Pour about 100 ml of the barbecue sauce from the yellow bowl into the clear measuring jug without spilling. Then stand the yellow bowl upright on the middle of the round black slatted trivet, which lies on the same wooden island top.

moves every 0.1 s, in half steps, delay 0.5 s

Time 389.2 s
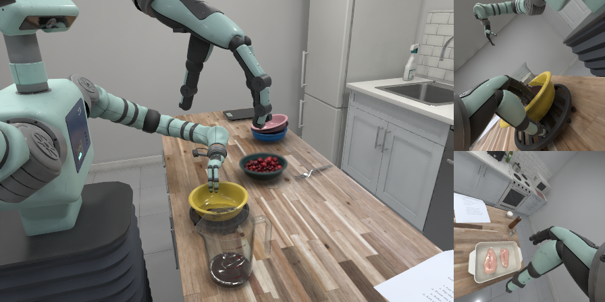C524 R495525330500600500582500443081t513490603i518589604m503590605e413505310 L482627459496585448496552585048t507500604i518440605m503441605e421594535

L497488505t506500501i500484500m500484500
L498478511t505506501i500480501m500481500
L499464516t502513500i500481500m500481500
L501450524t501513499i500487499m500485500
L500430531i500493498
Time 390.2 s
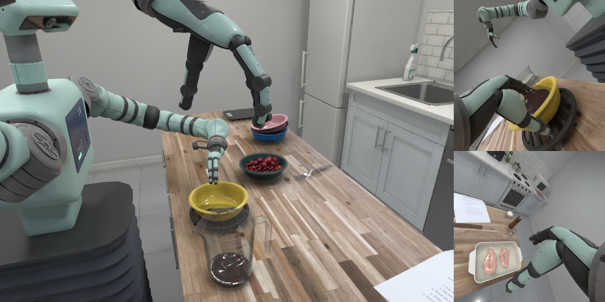C524 R495525330500600500582500443081t513490603i518589604m503590605e413505310 L483618464496585448496552585081t513508604i518413605m503412606e421588539

L497480507
L498492502
hold
hold
hold
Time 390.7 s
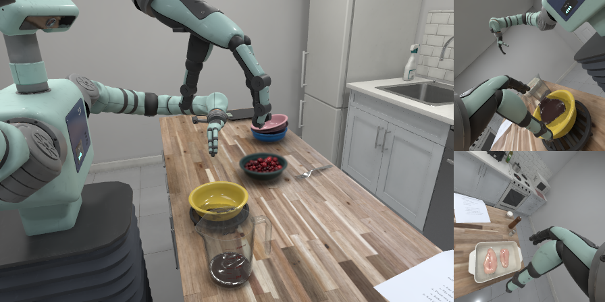C524 R495525330500600500582500443081t513490603i518589604m503590605e413505310 L483599471497585448496552585081t513511603i518414605m503411606e421579544

hold
hold
hold
hold
hold
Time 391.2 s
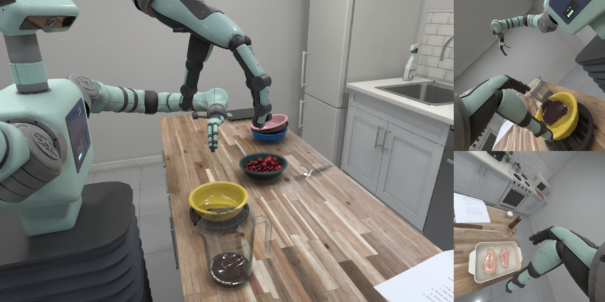C524 R495525330500600500582500443081t513490603i518589604m503590605e413505310 L483597472496585448496552585081t513511603i518415605m503411606e421578544

hold
hold
hold
hold
hold
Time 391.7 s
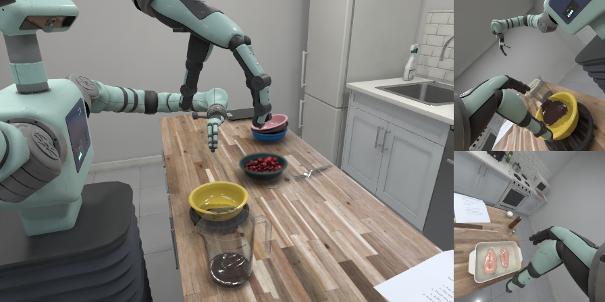C524 R495525330500600500582500443081t513490603i518589604m503590605e413505310 L483597472496585448496552585081t513511603i518415605m503411606e421578544

hold
hold
hold
hold
hold
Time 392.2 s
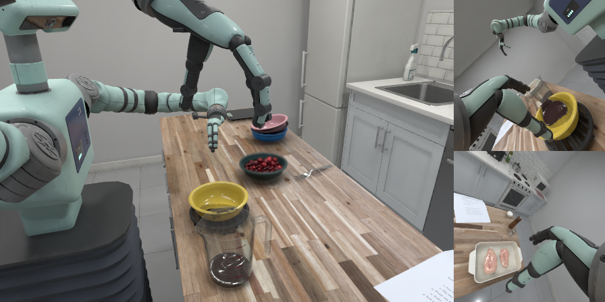C524 R495525330500600500582500443081t513490603i518589604m503590605e413505310 L483597472496585448496552585081t513511603i518415605m503411606e421578544

hold
hold
hold
hold
hold
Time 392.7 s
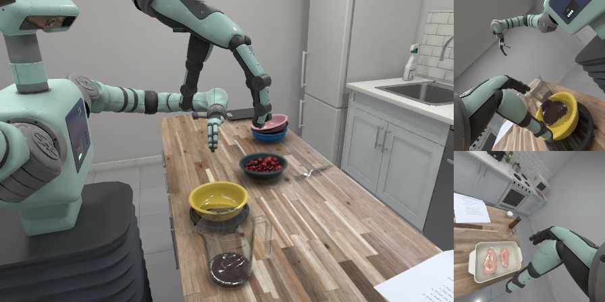C524 R495525330500600500582500443081t513490603i518589604m503590605e413505310 L483597472496585448496552585081t513511603i518415605m503411606e421578544

done
